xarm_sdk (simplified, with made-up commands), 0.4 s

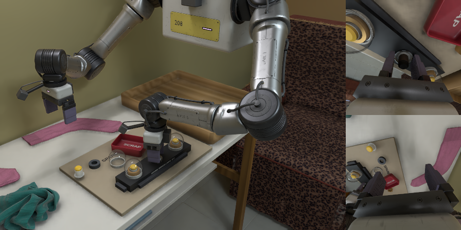R 525 -184 182, 0 0 -100, 0 -100 0, 94. L 365 76 61, 0 0 -100, -88 -48 0, 39. Base. Camera 990 679 683, -67 -57 -48, -65 76 1
right.set_servo_cartesian([525.4, -183.7, 182.4, 180.0, 0.0, 0.0])
right.set_gripper_position(850)
left.set_servo_cartesian([365.0, 75.9, 60.8, 179.9, 0.1, -61.2])
left.set_gripper_position(356)
base.move(0.0, 0.0, 0.0)

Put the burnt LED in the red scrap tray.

right.set_servo_cartesian([525.4, -183.7, 182.3, 180.0, 0.0, 0.0])
left.set_servo_cartesian([364.7, 75.9, 60.7, 179.9, 0.1, -61.5])
left.set_gripper_position(148)
